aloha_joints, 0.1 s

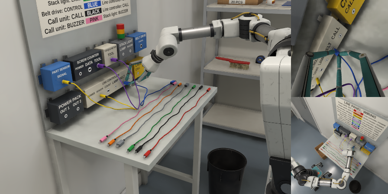R joints 102 56 -100 88 -114 44 39, 797 -276 62, 71 8 -70, -70 -6 -71, 14, tips 0 -24 199, 8 2 197, -7 2 197. Torso joints 243. Base. Camera -56 759 584, 54 -73 -41, -81 -58 -4
[1.780, 0.970, -1.752, 1.530, -1.990, 0.762, 0.686, 0.08, 0.000, -0.024, 0.199, 0.008, 0.002, 0.197, -0.007, 0.002, 0.197, 0.243, 0.000, 0.000, 0.000]

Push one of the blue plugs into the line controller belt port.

[1.779, 0.963, -1.750, 1.519, -1.988, 0.760, 0.682, 0.00, 0.000, -0.024, 0.199, -0.005, 0.000, 0.193, 0.005, 0.000, 0.193, 0.243, 0.000, 0.000, 0.000]
